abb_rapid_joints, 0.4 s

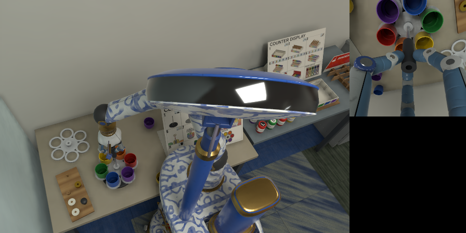R joints -46 14 14 113 -7 53 20, 278 333 246, 3 -1 -100, 73 68 2, 17, tips 0 -15 146, 16 8 146, -15 8 147. Torso joints 582. Base. Camera -315 391 1298, 51 -28 -82, -39 -92 7
MoveAbsJ [-45.7,13.9,14.1,113.1,-6.8,53.3,20.3], vmax, fine, tool0;
g_MoveTo 16.7;
Set_thumb [0.0,-14.5,146.5];
Set_index [15.7,8.4,146.4];
Set_middle [-14.5,8.2,147.1];
Set_torso [582.2];
Set_base [0.0,0.0,0.0];

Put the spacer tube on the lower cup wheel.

MoveAbsJ [-46.2,17.0,13.7,115.6,-8.2,47.7,21.7], vmax, fine, tool0;
g_MoveTo 1.6;
Set_thumb [0.0,-8.1,143.4];
Set_index [9.9,4.8,143.8];
Set_middle [-5.7,2.1,142.8];
Set_base [0.2,-0.1,0.0];
